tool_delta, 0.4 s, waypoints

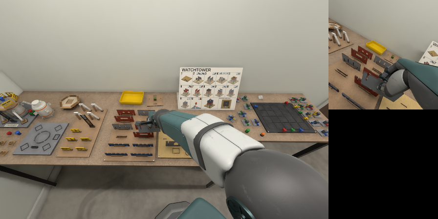R -81 587 372, -30 95 -9, -2 9 100, 0, tips 15 40 123, 24 52 125, 7 52 125. Base. Head 52 50. Camera 732, 0 77 64, 100 0 0

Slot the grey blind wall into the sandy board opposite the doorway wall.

R498502499500501500500t507541473i493479489m497480487 B583498472 E499500
